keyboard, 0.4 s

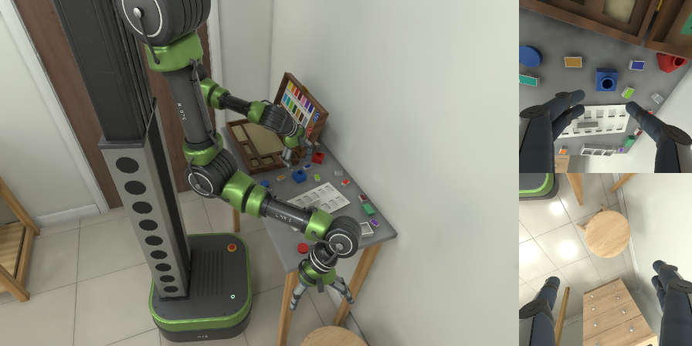R 177 812 381, 22 97 -14, 97 -20 9, 126, tips 0 -75 146, 12 74 147, -12 74 147. L 168 800 920, 23 97 -8, 85 -16 50, 57, tips 0 37 145, 12 -37 146, -12 -37 146. Base. Camera 1700, 1 68 73, 100 -2 0

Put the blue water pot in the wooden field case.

L> d7 f15 w5 i3 j9
